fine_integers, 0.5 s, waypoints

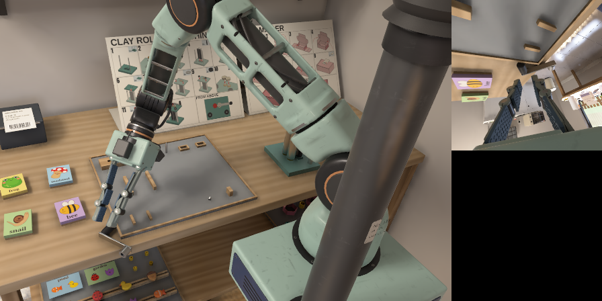R 383 309 54, -45 55 -71, -80 -60 4, 25. Base. Camera -280 430 698, 70 -43 -57, -47 -88 9
38314,30863,5395,-23627,11973,9987,2545,0,0,0

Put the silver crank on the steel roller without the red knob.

38419,30843,2694,-23621,11990,9975,2547,-17,-9,1
